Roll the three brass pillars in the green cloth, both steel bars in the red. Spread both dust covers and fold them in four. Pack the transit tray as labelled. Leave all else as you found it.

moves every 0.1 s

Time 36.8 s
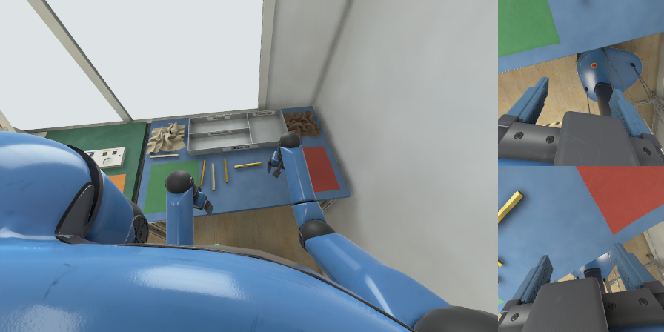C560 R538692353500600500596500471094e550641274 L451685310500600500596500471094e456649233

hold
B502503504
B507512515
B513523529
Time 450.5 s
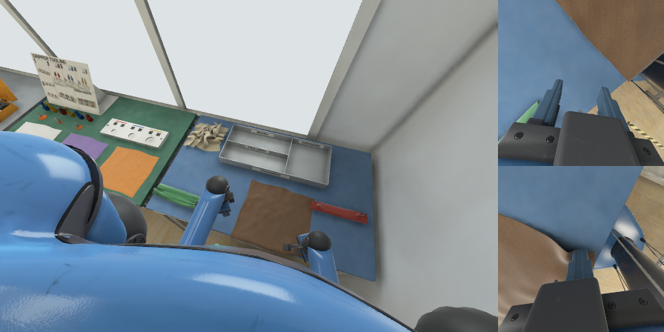C559 R559724275500600500523500403000e557648197 L476706317500600500523500403054e447651242

hold
hold
hold
hold
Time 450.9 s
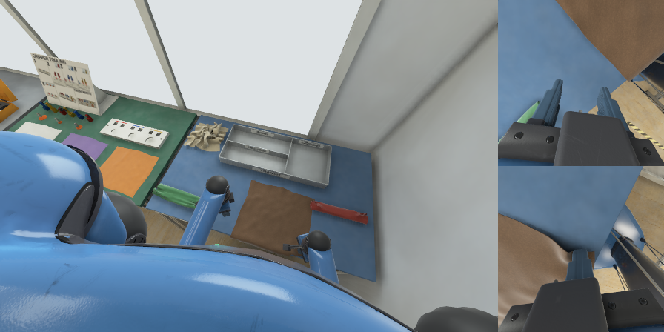C560 R559724275500600500523500403000e557648197 L476706317500600500523500403054e447651242

hold
hold
hold
R500499499
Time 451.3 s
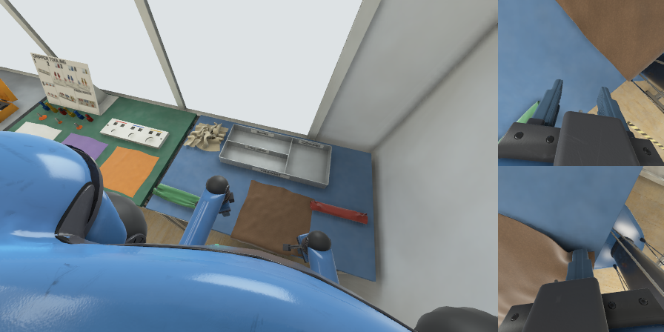C560 R559724275500600500523500403000e557648197 L476706317500600500523500403054e447651242

R500496499
R500491501500499500500 L501500501
R501487503500498500500 L502500502500499500500
R502486509500496500500 L505500506500496500500
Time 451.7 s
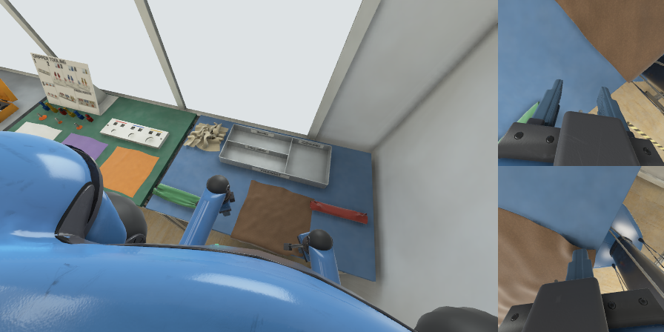C559 R559720276500600500525500403000e556648197 L476706317500600500524500403054e447651243

R504488515500493500510 L508501511500493500500
R506490524500490500500 L512502517500489500500
R508493530499487500516 L516502521500486500500
R509496534499485500500 L519502524500485500500
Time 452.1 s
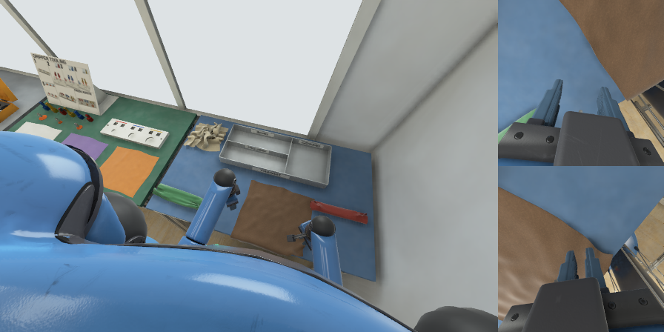C559 R562716287500600500541500409016e556650206 L482707325500600500541500409054e450653250

R510497536500484500506 L519503525500484500500
R510497536500484500500 L519503525500484500500
R509497535500484500507 L519502525500484500500
R509497535500484500500 L519502525500484500500
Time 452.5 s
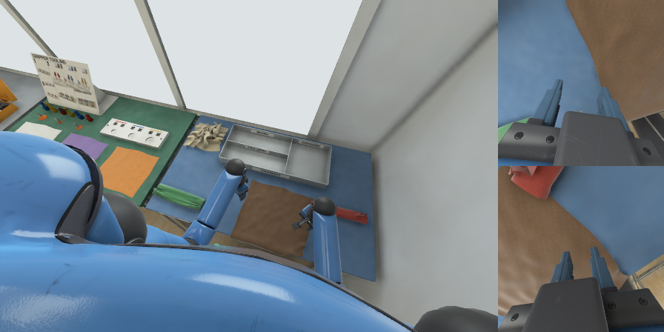C560 R566715302499600499562500422029e557653221 L491708336499600500562500422054e456653263

R509497535500484500506 L519502525500484499500
R510497536501483500500 L520502525500484499500
R510496536501483500507 L520502525500484500500
R509496536500484500500 L519502525500484500500
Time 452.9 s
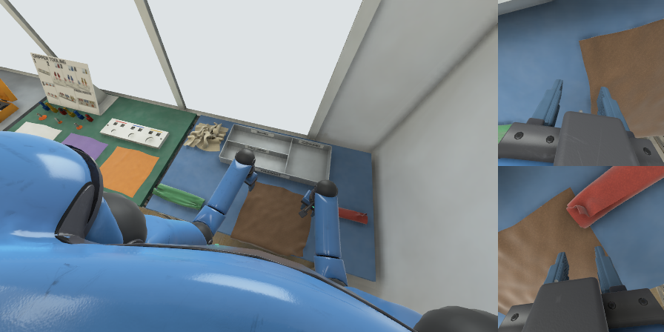C560 R570714318499600500580500440042e559653237 L499710347500600499580500440054e462652275

R509497536500484499506 L519502525500484500500
R509497535500484499500 L519502525501484500500
R509496534500485500506 L518502524501484500500
R508496530501486500500 L516502521500486499500
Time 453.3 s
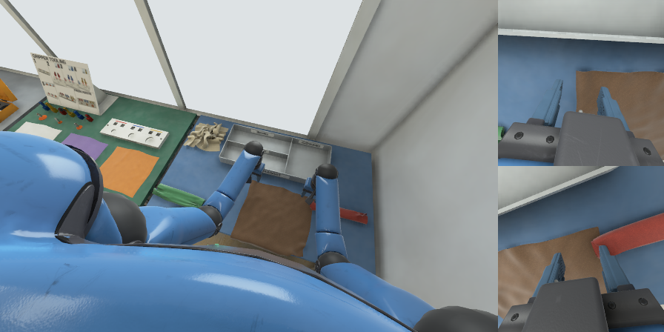C560 R574712334500600499592500461054e561650254 L508711358499600500592500461054e469648287

R507497525501488500500 L514501517500489499500
R505498518500492500500 L510500512501492500500
R503499510500496500500 L506500507500495500500
R501499504
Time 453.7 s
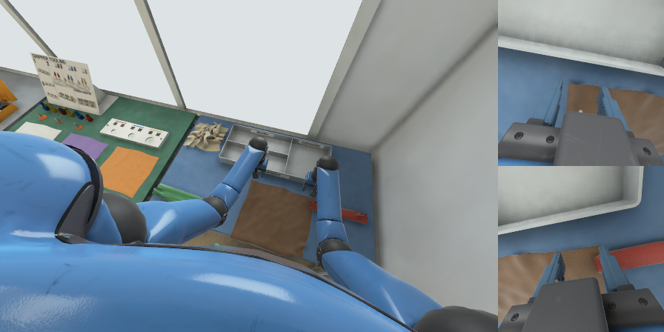C560 R576712340500600499596500471054e563647262 L511711363500600499596500471054e473645293

L500499501
hold
hold
R500500500500499500500
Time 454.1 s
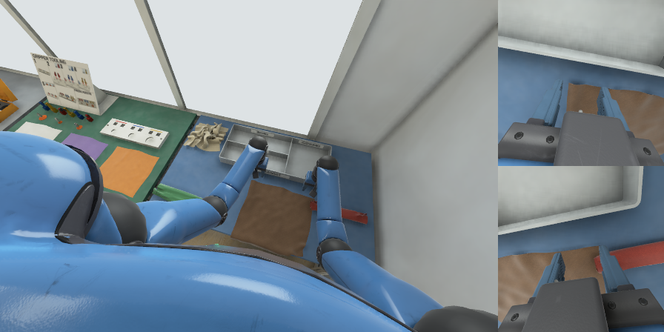C559 R576712341500600499596500471054e563647262 L511711363500600499596500471054e473645294

hold
R498501499 L501502498
R494504497 L502504495
R488509495 L503508489
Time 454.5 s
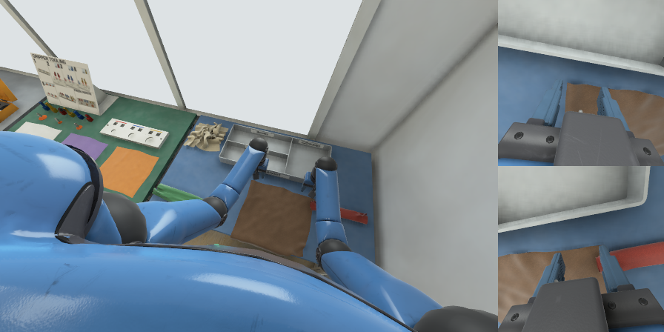C560 R574713340500600499596500471054e562647262 L512712362500600500596500471054e473645293

R482514493 L504513484
R481516493 L504517483
R483517493 L504518486
R489516495 L503516490
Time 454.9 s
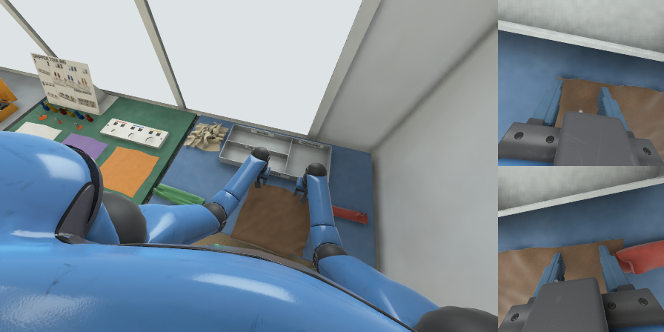C559 R567721337500600499596500472054e560648259 L514720355500600499596500471054e472647289

R495513498 L501513495
R498509500 L501509499
R500505501 L500506500
R500503500 L500503500
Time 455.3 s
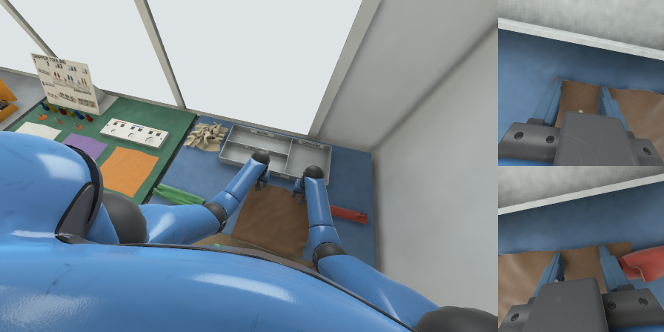C560 R566724337500600499596500471054e560648259 L514724354500600499596500471054e472647289

hold
hold
hold
hold
L500501500
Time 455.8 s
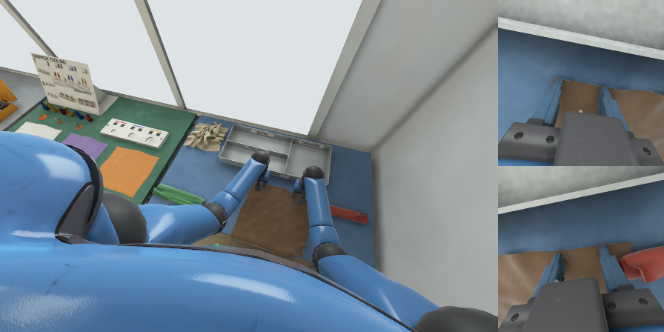C559 R566724337500600500596500471054e560648259 L514724355500600500596500471054e472647289

R500501500
L500501500
R500501500 L500501500
hold
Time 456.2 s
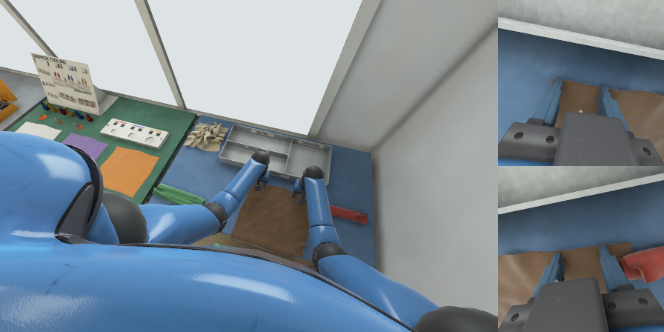C559 R566724337500600500596500471054e560648260 L514724355500600499596500471054e473647289

R500501501 L500501501
R501501503 L500501503
R501502506 L501500505
R501502508 L501501507
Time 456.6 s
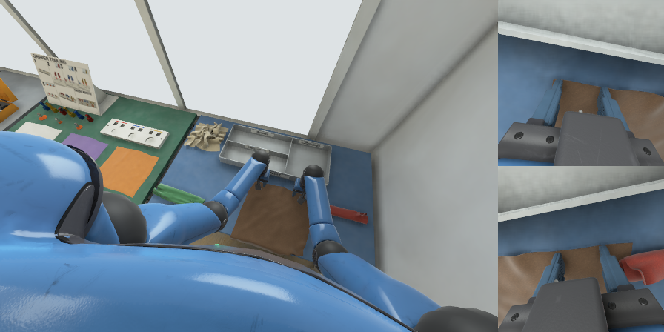C559 R566724339500600500596500471054e560648261 L514724356500600499596500471054e473646291

R502501510 L501501509
R502501511 L501501510
R502502512 L501501510
R502502512 L501501509
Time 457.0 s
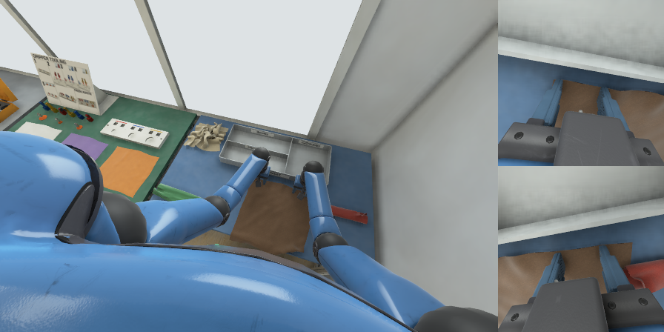C559 R567724344500600500596500472054e560645266 L515724360500600499596500471054e475645294

R502501511 L501501509
R502501510 L501501509
R501501510 L501501509
R501501508 L501501506
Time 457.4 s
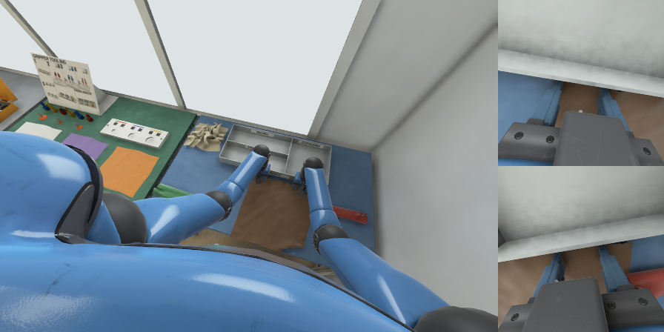C559 R567724348500600499596500471054e561643271 L515724364500600499596500471054e476643298

R501502505 L501501504
hold
L500501501
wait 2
R500498500
